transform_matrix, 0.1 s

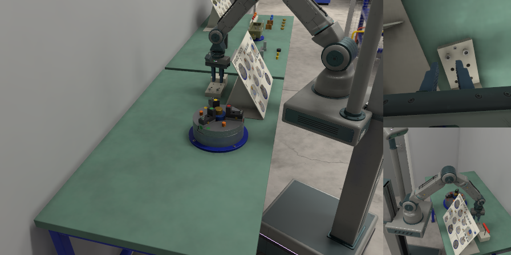R 575 111 932, 0 0 -100, 98 21 0, 29. Base. Camera -357 1366 1679, 56 -62 -55, -76 -65 -4
matrix: -0.213 0.977 -0.005 0.575 0.977 0.213 -0.001 0.111 0.000 -0.005 -1.000 0.932; gripper: 0.029
base: 0.000 0.000 0.000

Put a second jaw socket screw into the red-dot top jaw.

matrix: -0.196 0.981 0.007 0.577 0.981 0.196 0.001 0.107 0.000 0.007 -1.000 0.915
